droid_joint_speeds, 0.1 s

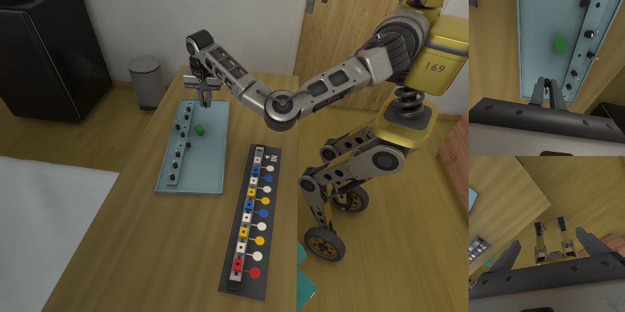R joints 123 18 -87 99 -57 97 -97, 341 -16 300, 0 0 -100, 0 -100 0, 110. L joints 53 57 -34 79 -110 104 -51, 486 425 87, 6 -8 -99, 87 49 1, 12. Torso joints 368. Base. Camera -30 984 641, 39 -56 -73, -81 -59 1

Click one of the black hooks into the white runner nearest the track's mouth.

[0.00, 0.00, 0.00, 0.01, 0.00, 0.00, 0.01, 0.00, -0.86, 0.90, 0.38, 0.87, 0.64, -0.35, 0.16, 1.00, 0.000, 0.000, 0.000, 0.00]
